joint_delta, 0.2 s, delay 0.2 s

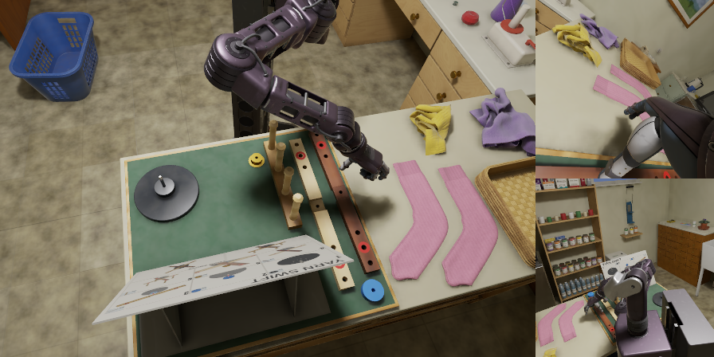R joints 67 124 -90 126 86 -30 4, 268 -441 930, 0 0 -100, 100 0 0, 81, tips 13 -10 103, 20 89 104, 5 90 105, -9 34 64, -18 32 64. Torso joints 643. Base. Camera 85 -956 1678, -6 51 -86, 98 19 4

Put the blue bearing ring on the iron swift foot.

R500495499484508502496491t500512501i500492501m500488500r500500491l500501487 B500500500
